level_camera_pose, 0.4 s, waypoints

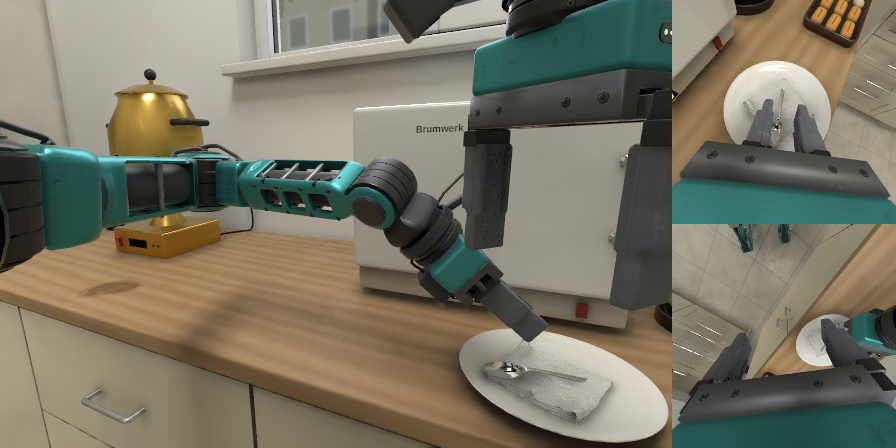R 126 65 209, 0 100 0, -33 0 94, 94. L 203 192 369, 74 67 -9, -12 0 -99, 30. Camera 280, 0 22 98, 100 2 0
R531516302500600500467500594094 L551548342574567491488500401030

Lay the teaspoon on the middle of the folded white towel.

L539535344574567492488500401060
